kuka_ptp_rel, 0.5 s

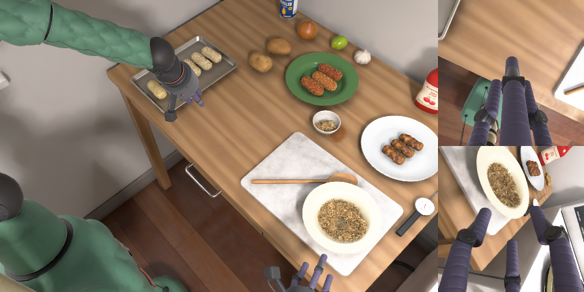R joints 46 -7 55 105 108 50 -83, 473 -328 143, 87 30 -40, 38 13 92, 51. L joints -4 6 36 93 -46 34 95, 562 199 196, 35 6 -93, 80 -53 27, 28. Torso joints 303. Camera 194 -413 1016, 32 46 -83, 75 -65 -7

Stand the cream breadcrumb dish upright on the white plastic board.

END
